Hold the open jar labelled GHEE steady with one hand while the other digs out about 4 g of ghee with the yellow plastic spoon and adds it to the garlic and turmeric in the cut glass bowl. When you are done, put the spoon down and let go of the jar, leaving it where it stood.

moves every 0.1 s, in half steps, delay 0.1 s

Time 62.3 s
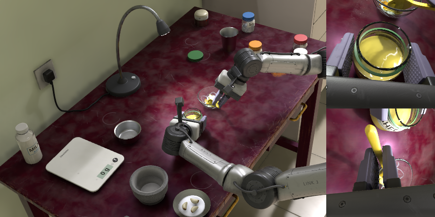C542 R523774557441580486420446528010e625761584 L503783551535534587593500463069e548764457

R507500509
R507500509
R509496510499498504500
R513494511499498508500
R516490510498498512500
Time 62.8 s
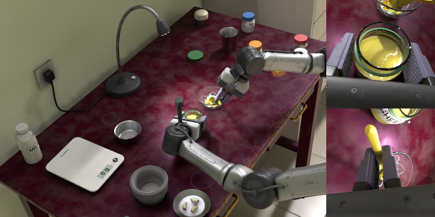C542 R525773560440578485422445528010e628762586 L503783551535534587593500463069e548764457

R517486506498496516500
R517484506498496518500
R515488506498496518500
R511492504499498515500
R506496500499498508500
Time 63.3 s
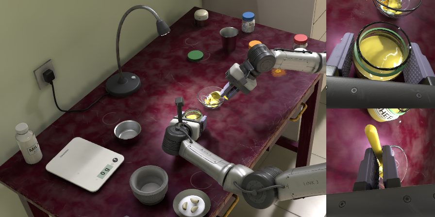C542 R530770562429568482430434527010e636766589 L503783551535534587593500463069e548764457

R502496501
R500498500499500502500
R500500500
hold
hold
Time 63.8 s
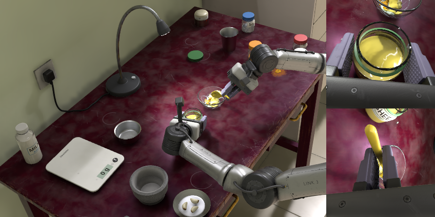C542 R530770562427566481432432527010e638767590 L503783551535534587593500463069e548764457

hold
hold
hold
hold
hold
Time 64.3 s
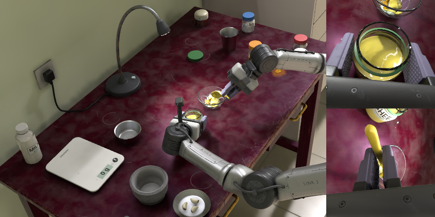C542 R530770562427566481432432527010e638767589 L503783551535534587593500463069e548764457

hold
hold
hold
hold
hold
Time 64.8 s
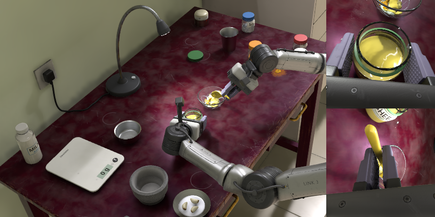C542 R530770562427566481432432527010e638767589 L503783551535534587593500463069e548764457

hold
hold
hold
hold
hold
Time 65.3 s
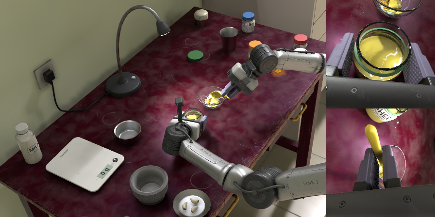C542 R530770562427566481432432527010e638767589 L503783551535534587593500463069e548764457

hold
hold
hold
hold
hold
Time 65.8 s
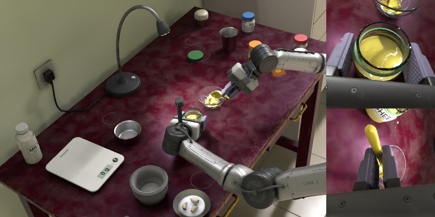C542 R530770562427566481432432527010e638767589 L503783551535534587593500463069e548764457

hold
hold
hold
hold
hold
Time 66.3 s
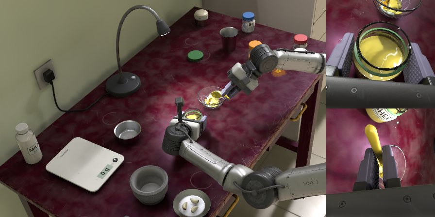C542 R530770562427566481432432527010e638767589 L503783551535534587593500463069e548764457

hold
R502502501499498504500e506498507
R504504501499498508500
R507506505499496515500
R509510505499494521500
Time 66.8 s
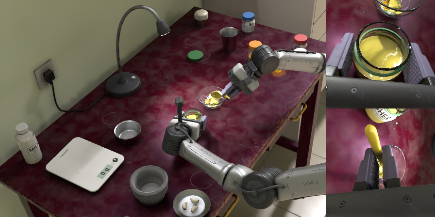C542 R531770562424562480435429526010e640767590 L503783551535534587593500463069e548764457

R509514505499492527500
R511518506499492532500
R510520508498492533500
R510520508498492533500
R508520507498492529500
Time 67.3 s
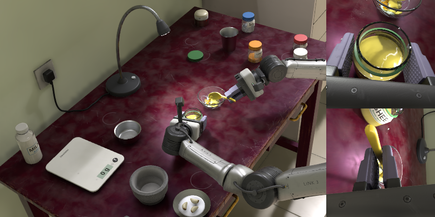C542 R533775564412539473455414523010e651774590 L503783551535534587593500463069e548764457

R505520508498494523500
R502518507499496515500
R503514503499498508522
R501510503
R502508501
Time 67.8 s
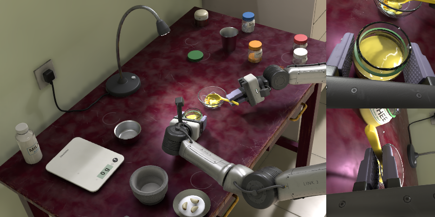C542 R534779566408524469468408523010e657776591 L503783551535534587593500463069e548764457

hold
R500506500501500498500
hold
hold
hold
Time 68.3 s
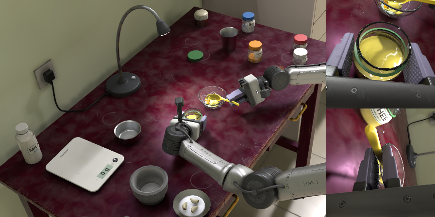C542 R534779566408524469469408522010e658776591 L503783551535534587593500463069e548764457

hold
hold
hold
hold
R504498501 L500500500500500500525
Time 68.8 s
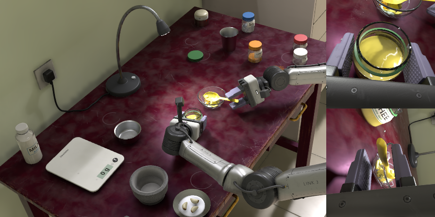C542 R534780566408525469468408522032e658776591 L503783551535534587593500463069e548764457

R508498503
R515496506
R523494506
R530492511
R534492512
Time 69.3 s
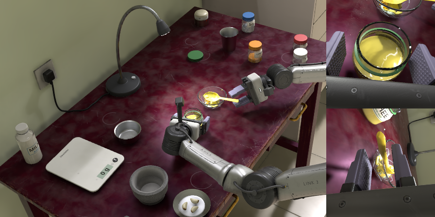C542 R538779567408525470468408522032e661776592 L503783551535534587593500463094e548764457

R534486512e533488521 L499496497
R536480511 L498492493
R538470512 L495486485497500501500
R538462512 L491478478495500502500
R536456513 L490470471495500502500
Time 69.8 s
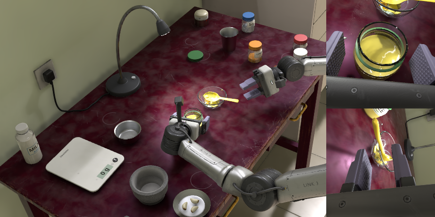C542 R549773570408525470468408522032e670773597 L502781549534536587593500463094e547764455

R532458512 L485462465495500502500
R523468508 L483456460493500502500
R514482503 L481450453493500502500
R504492500 L481450453493500502500
R500498500 L484454458495502502500
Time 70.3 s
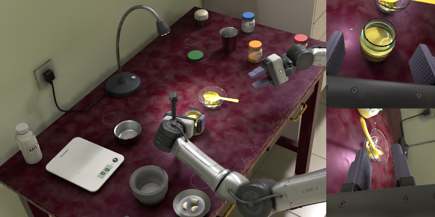C542 R555764573408525470468408522032e677769601 L498769538533542585593499464094e543761445

L488466470497502503500
L492480482497500501500
L498490493
hold
hold
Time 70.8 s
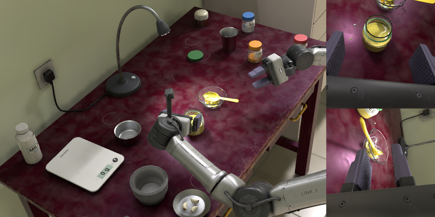C542 R555764573408525469468408522032e677769601 L495762532533544583593500463094e540758440

hold
hold
hold
hold
hold
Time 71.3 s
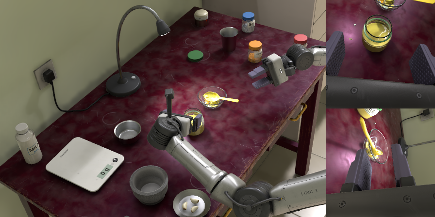C542 R555764573408525469468408522032e677769601 L495762532533544583593500463094e540758440

hold
hold
hold
hold
hold
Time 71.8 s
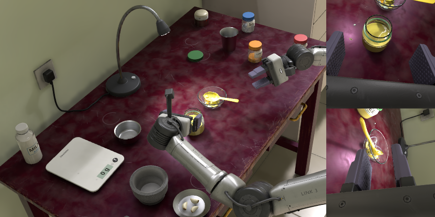C542 R555764573408525469468408522032e677769601 L495763532533544583593500463094e540758440

hold
hold
hold
hold
hold
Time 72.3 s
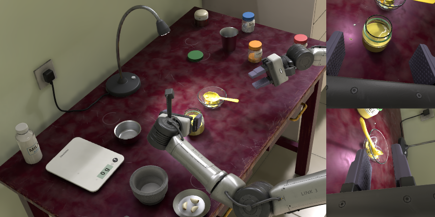C542 R555764573408525469468408522032e677769601 L495763532533544583593500463094e540758440

hold
hold
hold
hold
hold
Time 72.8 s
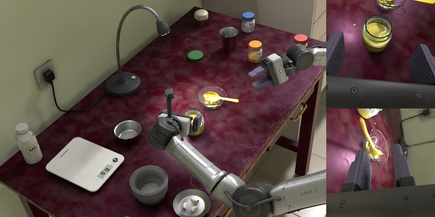C542 R555764573408525469468408522032e677769601 L495763532533544583593500463094e540758440

done
